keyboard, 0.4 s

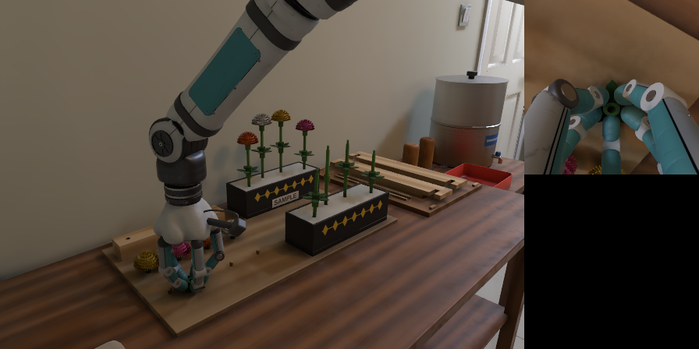R -131 412 607, 0 100 0, -98 0 -19, 19, tips 0 -18 147, 17 -6 148, 10 14 148, -10 13 148, -17 -6 148. Base. Camera 441, -1 34 94, 100 2 0

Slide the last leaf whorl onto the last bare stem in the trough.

> d12 r44 w8 x16 thumb 0 13 -7 index -18 6 -11 middle -11 -15 -11 ring 11 -14 -11 little 17 6 -11
